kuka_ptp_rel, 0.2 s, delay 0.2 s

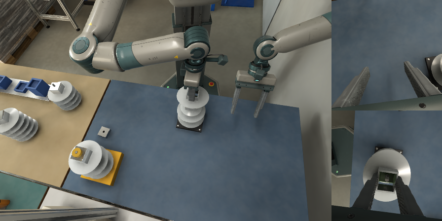R joints 75 24 -81 114 79 -99 14, 506 -49 246, -1 0 -100, 97 -26 -1, 40. L joints 92 40 -122 127 -142 62 -88, 572 159 180, 48 -13 -87, -25 -97 0, 80. Torso joints 847. Camera 909 -105 875, -47 -8 -88, 2 100 -10

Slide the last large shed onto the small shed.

R: PTP_REL {A1 -0.01, A2 0.06, A3 0.03, A4 -0.05, A5 0.05, A6 0.02, A7 -0.10}
R: GRIP(32.2)
